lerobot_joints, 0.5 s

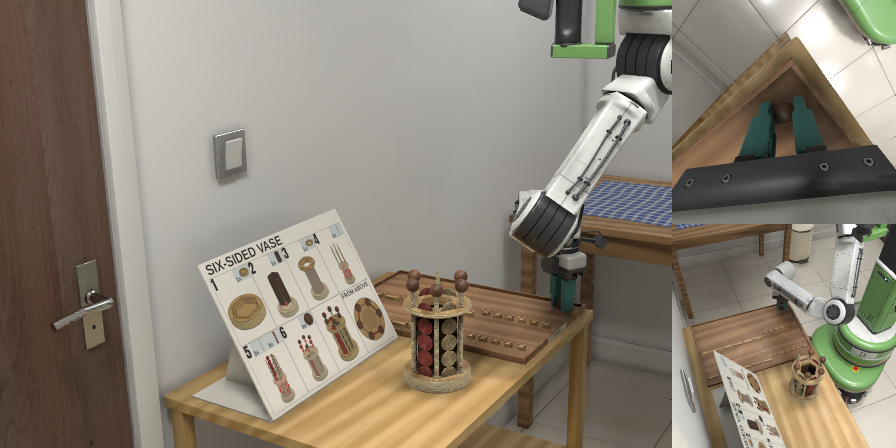R joints -64 47 130 121 -34 -86 -129, 513 -108 22, 0 0 -100, -81 59 0, 23. Torso joints 547. Base. Camera 29 1780 774, 47 -84 -28, -88 -48 -3
{"j1.pos": -64.3, "j2.pos": 47.4, "j3.pos": 130.2, "j4.pos": 120.6, "j5.pos": -34.3, "j6.pos": -86.1, "j7.pos": -128.5, "grip.pos": 25, "t1.pos": 546.7, "forward.pos": 0.0, "left.pos": 0.0, "turn_left.pos": 0.0}

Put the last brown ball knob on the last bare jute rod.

{"j1.pos": -65.6, "j2.pos": 50.0, "j3.pos": 126.9, "j4.pos": 127.0, "j5.pos": -37.8, "j6.pos": -90.9, "j7.pos": -131.3, "grip.pos": 22, "t1.pos": 547.1, "forward.pos": 0.0, "left.pos": 0.2, "turn_left.pos": 0.0}
